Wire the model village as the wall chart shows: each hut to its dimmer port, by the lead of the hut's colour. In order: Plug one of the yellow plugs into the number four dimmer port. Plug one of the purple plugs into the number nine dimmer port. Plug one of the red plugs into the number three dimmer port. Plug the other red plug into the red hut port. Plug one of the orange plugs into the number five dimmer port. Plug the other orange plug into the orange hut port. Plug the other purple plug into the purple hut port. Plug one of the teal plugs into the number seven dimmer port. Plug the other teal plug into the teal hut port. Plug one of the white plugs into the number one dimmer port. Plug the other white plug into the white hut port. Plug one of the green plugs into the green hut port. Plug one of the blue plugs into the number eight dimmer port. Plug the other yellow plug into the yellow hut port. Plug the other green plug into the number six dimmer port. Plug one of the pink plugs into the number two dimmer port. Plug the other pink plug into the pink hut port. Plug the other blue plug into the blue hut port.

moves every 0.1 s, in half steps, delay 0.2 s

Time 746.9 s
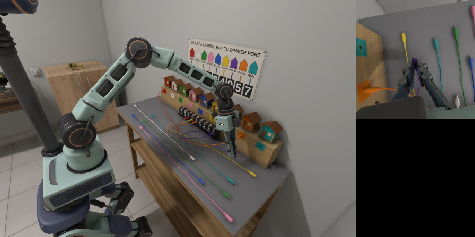C531 R564625390526594478435500424011e464526411

R481472525502466502500
R481478527502466502500
R481482527500464502500
R481486531500464500500
R480490533500466500500
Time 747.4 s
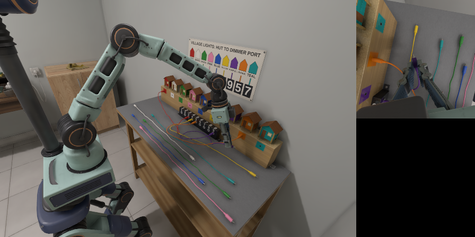C531 R560617396531594487461500408011e457518405

R481494531500466502500
R478498533502464502500
R478498535502464502500
R478498535500466500500
R480500535500466500500
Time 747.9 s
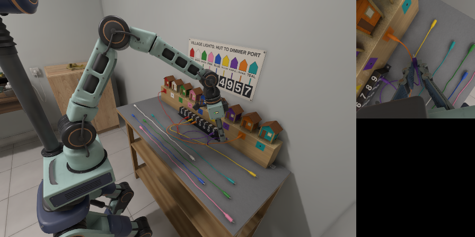C531 R553615406534594499498500400011e451512398

R484500535502464502500
R490500536502464502500
R498502538500466500500
R506506538500464500500e516508501
R516508535502464502500
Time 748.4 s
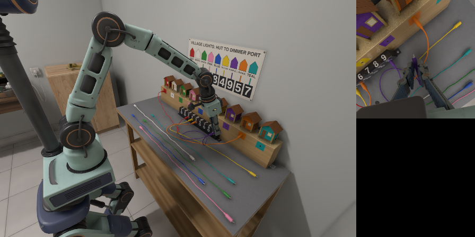C531 R549615414533594509527500404011e450510394

R525510527502464502500
R531510523502468500500
R531510523500478500500
R529508523500488498500
R517506515
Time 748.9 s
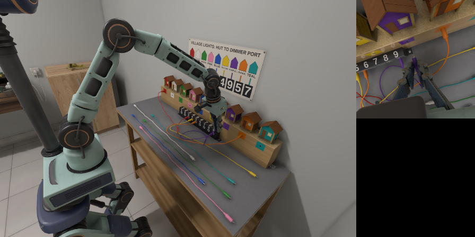C531 R555616423527594520557501418011e458514393

hold
hold
hold
R502498502
R506498506500502500500
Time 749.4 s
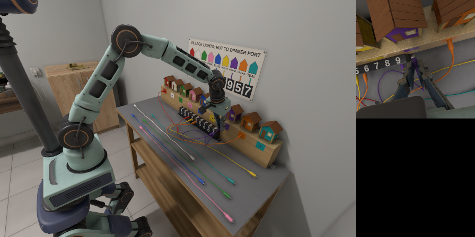C531 R558618426527594521562500421011e462517394

R508500508
R512500511
R515498513
R517500513
R519498513
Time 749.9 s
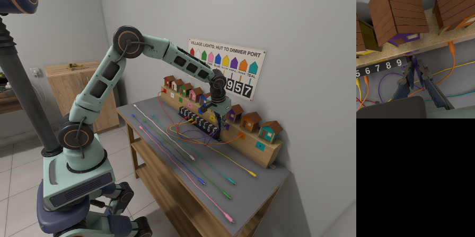C531 R560617428527594521561500421011e463518395

R521496515
R519496515
hold
R506498504
R498500498
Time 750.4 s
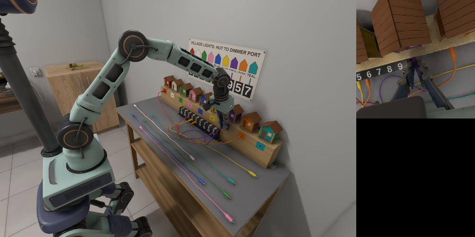C531 R563617430525595520561500421011e466521397

R496500498
R496500498
hold
hold
R496500498500500502510
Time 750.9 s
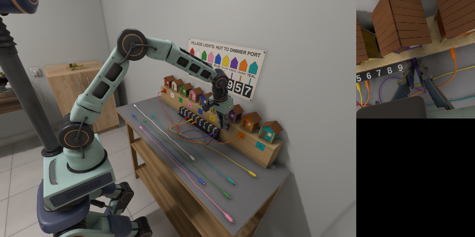C531 R563617430528594521561500421011e465520397

hold
hold
R500500500
R494490496
R485472487500498500500
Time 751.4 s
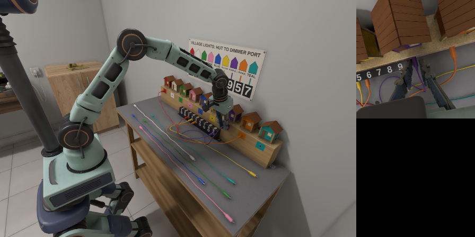C531 R562617430527594521561500421021e464520396

R467466472500490500500
R446478455500478500500
R426490457500470500500
R413496476500468502500
R410500508500468502500
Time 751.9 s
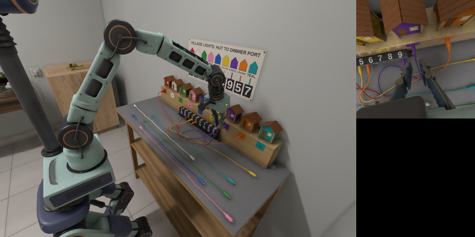C531 R553612423525594524569500428021e458514391

R414504540498466502500
R417506562498464502500
R421506570500466504500
R423506569500466502500
R423506571500464502500
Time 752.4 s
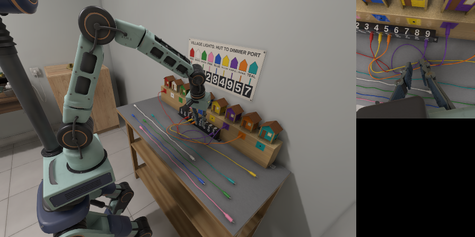C531 R530612431517594530588499453021e446506385

R423506571500466502500
R425504571500466502500
R423504571502466502500
R423506571502466502500
R423506571500466500500
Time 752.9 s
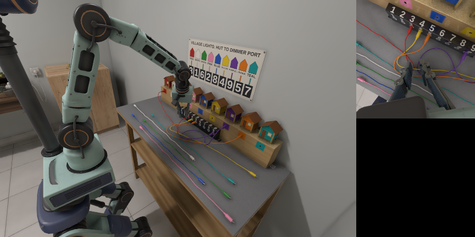C531 R506614452504594534599500488021e440505387

R423506571500466500500
R423506571500464502500
R425504571500464502500
R423504573502466500500
R421506572502466500500
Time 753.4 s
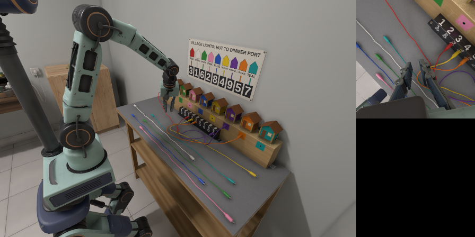C531 R487615469494594533598500517021e439505391

R425510571500466502500
R431520567500468502500e510518545
R439534559502470500500
R450548550502472500500
R466554538502476500500
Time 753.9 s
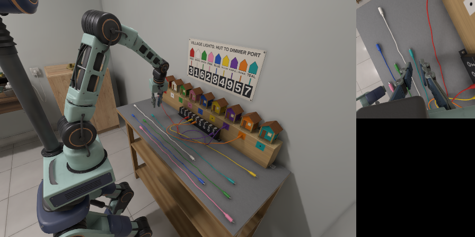C531 R465620490483594529587500550021e442510404

R479550527502482500500
R487534515502490500500
R496514506
R500502500500500500500
hold
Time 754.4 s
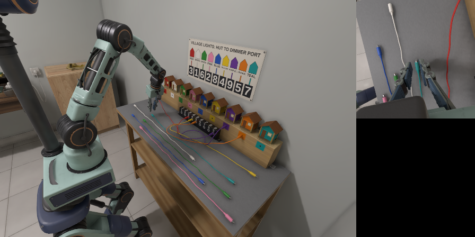C531 R460631496479594527579500562021e447516411

hold
R504516492500504500500
R509534484500508500500
R509542486500510500500
R506538490500508500500
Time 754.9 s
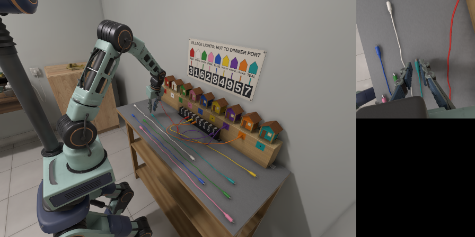C531 R460633495480594527580500560021e447516411

R502530494500506500500
R500522498
R500512500
hold
R500506500500500500490
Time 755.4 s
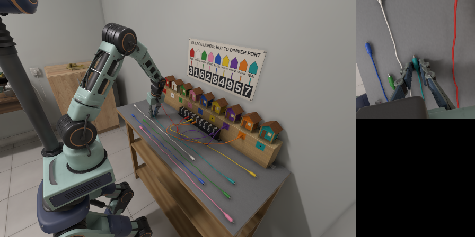C531 R462641493481594528583500556021e450518413

R500506500500500500490
R500506500500500500490
R500504500500500500486
hold
hold
hold
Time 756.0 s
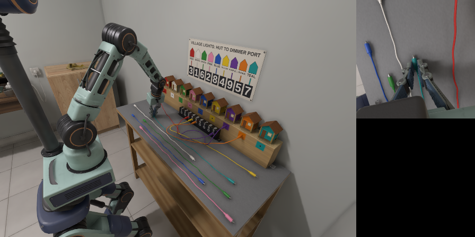C531 R462641493481594529583500556011e450518413

hold
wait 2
R500480500500504500500
R502456496500510500500
R507432488500520500500
R515422479498528500500
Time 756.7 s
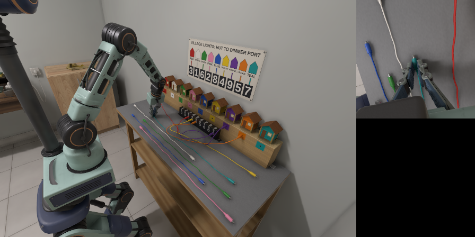C531 R462640493481594529584500554011e449517412

R525420469498534500500
R534428462500534500500
R550448454500534500500
R562468449500536502500
R568486449500536502500
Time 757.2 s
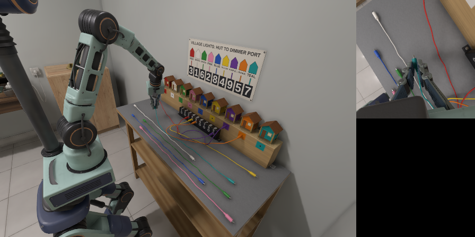C531 R468619485491594533596499528011e436506398

R573496447498534500500
R571502447498534498500
R573502445500536498500
R573500445500536500500
R573500447498534500500
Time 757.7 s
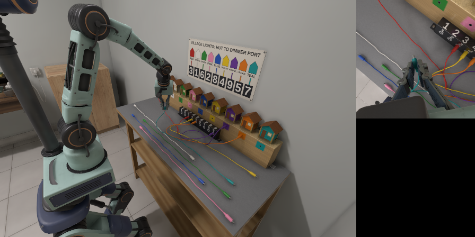C531 R487616471502594534600500494011e436504392

R572502449498534498500
R572502449500536498500
R573502447500536500500
R573502447498534500500
R572502449498534498500
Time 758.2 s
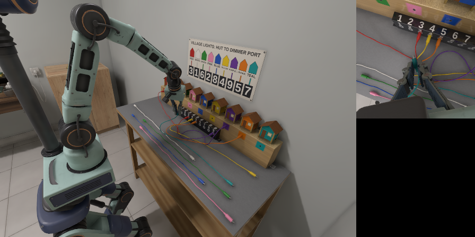C531 R505616458512594532594500465011e438505391

R572506451500536498500
R568522461500536498500
R563542477500534498500
R546558496498530498500
R530562509500526498500
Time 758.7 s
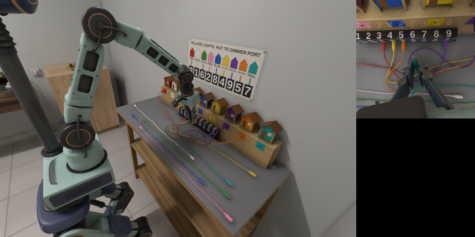C531 R526620444522594526575501434011e446509394

R519556515500518498500
R513544515500510498500
R506524508
hold
hold
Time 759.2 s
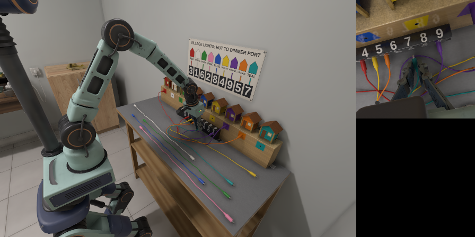C531 R533633446527594521562500422011e453514402

R500500500
hold
R502500504500502502500
R506498506
R510498508
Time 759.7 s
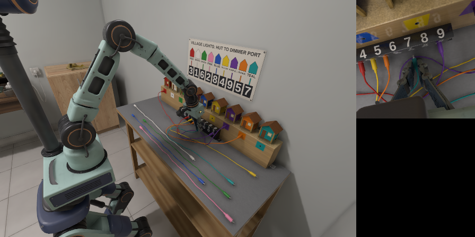C531 R534634446527594521561500421011e453515402

R512500511
R515502513
R517500513
R517496515500500498500
R521494517e503510516
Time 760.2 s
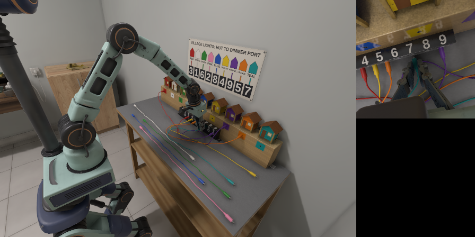C531 R536634449526594521561500421011e455516404

R519494515
hold
R506498504
R498500498
R496500498
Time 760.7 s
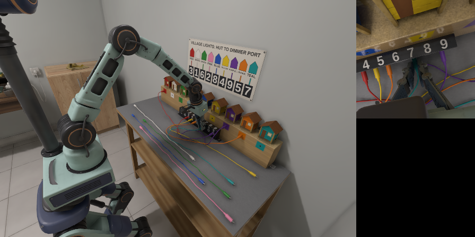C531 R538634450525595520561500421011e456518407

hold
hold
R498498498500500502510
hold
R498500498500500500500
hold
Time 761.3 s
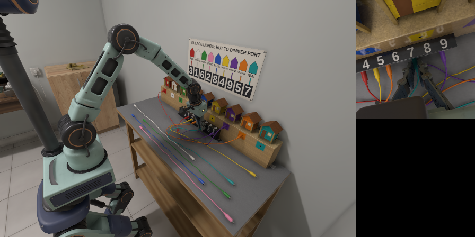C531 R538634450527594521561500421011e455517406

R494490496500502500500
R486470489500504500500
R475452481500512500500
R465440474500524500500
R466438462500532500500
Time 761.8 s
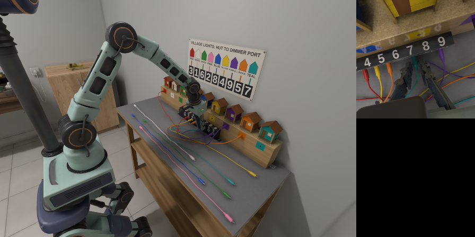C531 R536631449527594520560500420021e453515404

R474446449498534500500
R491460434498536500500
R509478426500536500500
R524492423500536500500
R532500419498538500500
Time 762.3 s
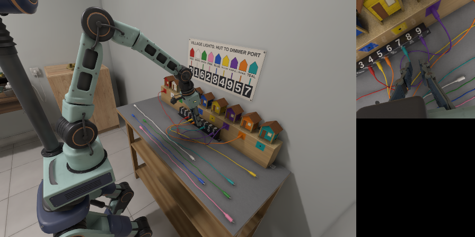C531 R529617437532594512535500406021e438507399

R532500421498536500500
R532500423498536500500
R534500423500536500500
R533502425500536500500
R532502423498534500500
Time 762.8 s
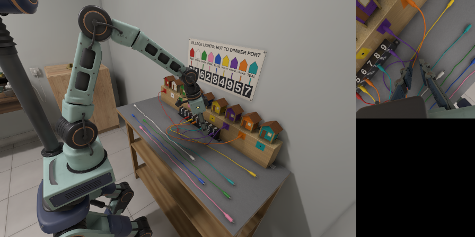C531 R537616415534594501501500400021e439507398

R534502423498534498500
R534500423498536498500
R532500423500536500500
R533500425500534500500
R534502423498534498500
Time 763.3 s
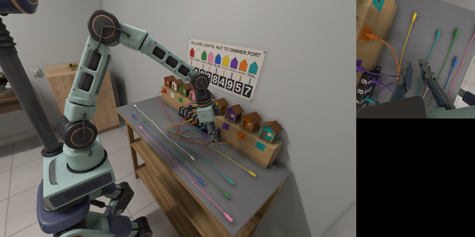C531 R546617394532594489468500405021e446510400

R533510425498536498500
R533520427500536500500
R533534433500534500500
R531548445498534498500
R526554461498530498500
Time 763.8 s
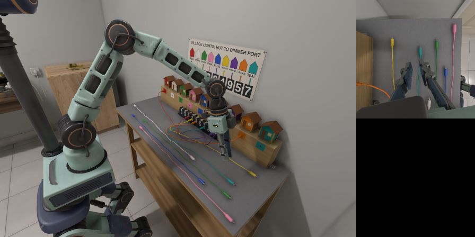C531 R556620372525594479436500424021e461520402

R519550477500522498500
R511534486500512498500
R504516494
hold
hold
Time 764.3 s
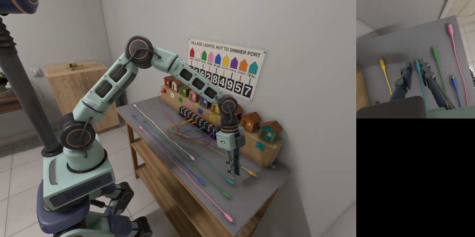C531 R561631364521594473421500438021e470528404

hold
R494516508500496500500
R487532515500494500500
R487540515500494500500
R492538510500496500500
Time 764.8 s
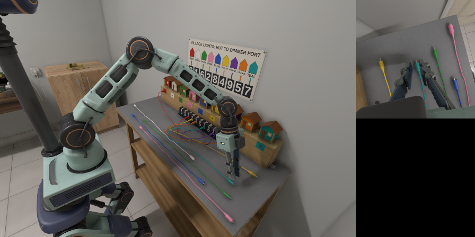C531 R561633364521594473422500438021e470528405

R496530504
R498524502
hold
hold
R500506500500500500479
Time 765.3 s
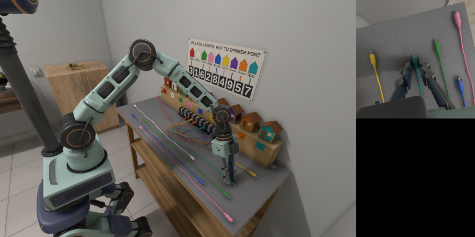C531 R559642367522594474424500435021e472530406

hold
hold
hold
hold
hold
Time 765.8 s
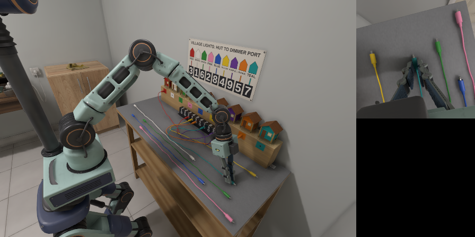C531 R559642367523594474424501435011e471530406

hold
hold
R498486498500494502500
R498466498500488502500
R498454498500478500500
R498456498500470502500e475464475
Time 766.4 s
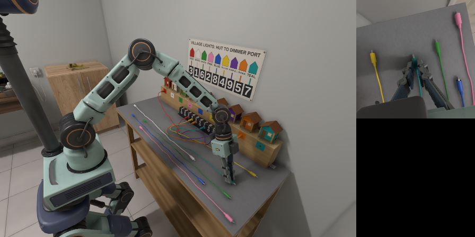C531 R559639367524594475427500432011e470528405

R498458496500466502500
R500456498500466502500
R500458498500466500500
R502458500500466500500
R506460504500466502500
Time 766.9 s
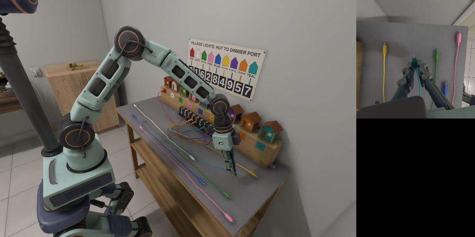C531 R558628366529594482448500414011e464520398

R512462509502466502500
R519468513502466500500
R525472517502464500500
R529480521500464500500
R531490523500466500500
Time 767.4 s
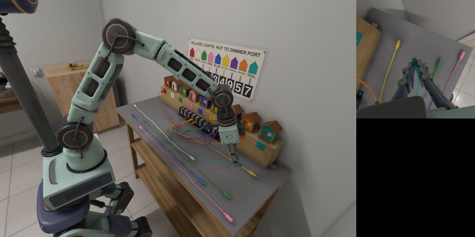C531 R562617368534594493479500402011e460515388

R533496524500466500500
R533498524502466500500
R535498524502466500500
R535500526500466500500
R535502526500466500500
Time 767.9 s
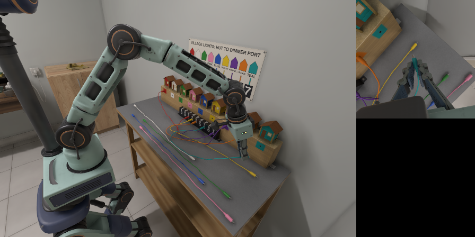C531 R570615375534594504512500401011e465517382

R533504524502466500500
R533506524502466500500
R535508524500466500500
R535510524500466500500
R535510524502468500500
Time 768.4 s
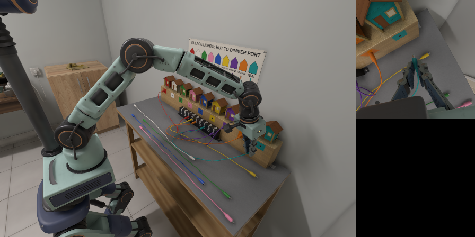C531 R580615382530594515544500410011e474524378

R533510524502478498500
R529510523500488498500
R517506515
hold
hold
